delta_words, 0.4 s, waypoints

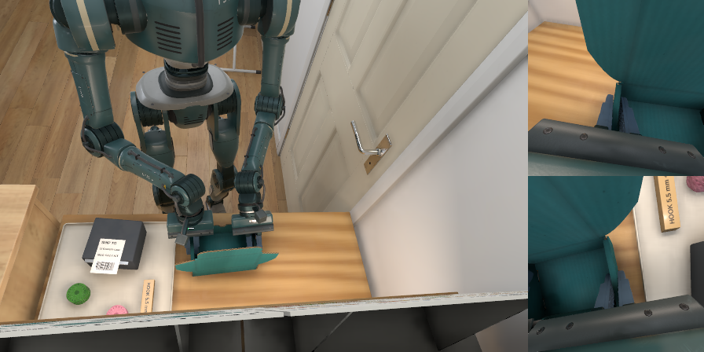R -61 837 291, 6 94 -34, -99 0 -16, 9. L 113 839 281, 19 62 -76, -98 13 -14, 12. Base. Camera 875, 14 83 54, 99 -16 0

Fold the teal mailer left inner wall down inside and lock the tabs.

R down 1 tipaway 0 close 9 L down 26 tipaway 1 ccw 1 tipright 1 open 10 B500500500
